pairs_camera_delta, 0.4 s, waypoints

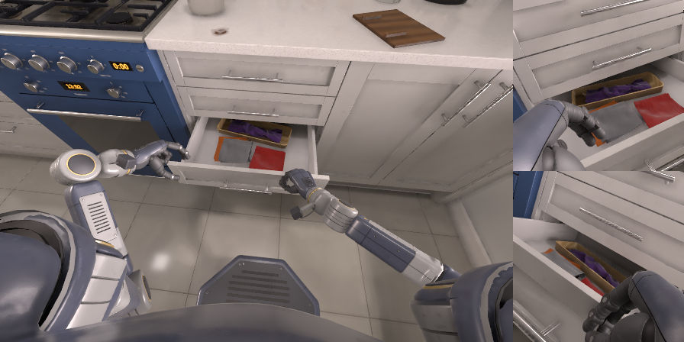R 99 48 695, -37 21 90, -20 -97 14, 0, tips 16 42 124, 24 52 125, 6 49 124, -10 41 61, -22 41 55. L -230 -14 587, 48 45 75, -20 89 -41, 55, tips 14 -12 124, 23 -82 126, 6 -82 126, -10 -40 66, -22 -39 59. Base. Head 6 57. Camera 703, 0 -54 -84

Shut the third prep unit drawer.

R: position x=+1 y=-4 z=+3 rotation rx=+0.6 ry=+0.3 rz=+0.4 thumb thumb_x=+0 thumb_y=+3 thumb_z=-2 index index_x=+0 index_y=-2 index_z=-1 middle middle_x=-1 middle_y=+1 middle_z=+1 ring ring_x=+0 ring_y=+0 ring_z=+0 little little_x=+1 little_y=+0 little_z=-1 | L: position x=+0 y=+0 z=+0 grip=+1 thumb thumb_x=+0 thumb_y=+0 thumb_z=+0 index index_x=+0 index_y=+0 index_z=+0 middle middle_x=+0 middle_y=+0 middle_z=+0 ring ring_x=+0 ring_y=+0 ring_z=+1 little little_x=+0 little_y=+0 little_z=+0 | base forward=+0 left=+0 turn_left=+0.0
